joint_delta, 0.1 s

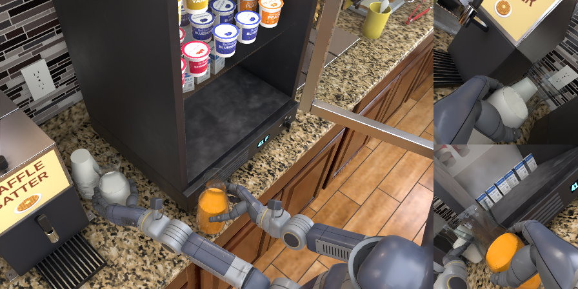R joints -102 66 112 81 -52 11 66, 504 163 107, 66 69 -28, 72 -69 0, 77, tips 15 4 124, 21 95 126, 4 96 125, -12 95 122, -27 91 109. L joints 13 28 -1 60 7 -5 78, 734 311 105, 89 -44 -14, -44 -90 0, 77, tips 15 -3 125, 21 -96 126, 4 -96 125, -13 -96 122, -28 -94 107. Torso joints 656. Camera 118 587 1051, 43 -48 -77, -73 -69 2

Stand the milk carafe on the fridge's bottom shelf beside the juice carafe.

R467432417543513406560485t502541493i499477501m501486499r500493501l499501500 L489500518534492470500485t503458492i500520502m500513499r500507501l500500500
